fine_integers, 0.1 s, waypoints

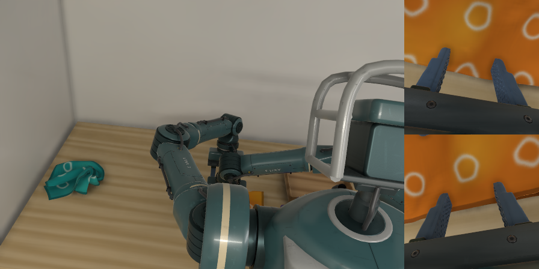R 428 185 832, 28 0 -96, -1 -100 0, 56. L 522 188 829, -28 1 -96, 0 100 1, 55. Base. Camera -427 264 1675, 82 0 -57, 6 -99 8
42832,18492,83179,-31085,226,-4373,5591,52215,18804,82903,-49,-28583,-101,5452,0,0,0

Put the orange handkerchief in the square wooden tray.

43042,18506,82591,-31085,228,-4374,5591,52215,18795,82312,-41,-28582,-99,5451,1,0,0
